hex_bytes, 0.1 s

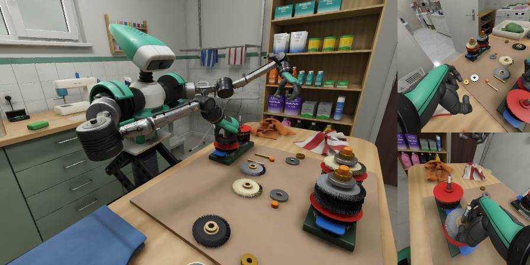R 105 307 754, -5 91 42, 99 0 13, 14, tips 18 26 107, 17 66 108, 6 45 65, -10 43 58, -21 41 53. L 369 183 860, -37 91 -20, -46 1 89, 24, tips 16 -20 107, 16 -74 108, 6 -43 74, -10 -40 66, -21 -39 60. Base. Camera 413, -1 35 94, 100 3 0

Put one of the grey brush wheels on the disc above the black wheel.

7F68028178078017F2E318067FA80C7F9822814800800800800800800800800800800800800800800800C07800800800800800800800800800800800800800800800800800800
